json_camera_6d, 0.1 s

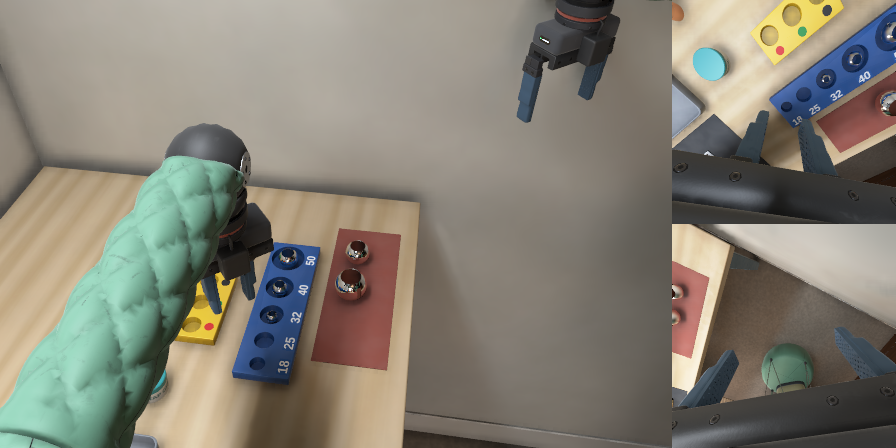R 318 -178 870, 0 73 68, 87 -34 36, 110. L -134 92 773, 0 74 68, 86 -35 37, 35. Camera 734, 0 -73 -68
{"right": {"position": [0.318, -0.178, 0.870], "rotation": [-0.496, -0.589, 0.638, 0.868, -0.340, 0.361], "gripper": 0.110}, "left": {"position": [-0.134, 0.092, 0.773], "rotation": [-0.510, -0.582, 0.633, 0.860, -0.346, 0.375], "gripper": 0.035}}

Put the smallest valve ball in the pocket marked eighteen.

{"right": {"position": [0.319, -0.178, 0.870], "rotation": [-0.496, -0.589, 0.637, 0.868, -0.339, 0.362], "gripper": 0.110}, "left": {"position": [-0.115, 0.096, 0.822], "rotation": [-0.512, -0.587, 0.627, 0.859, -0.348, 0.376], "gripper": 0.035}}
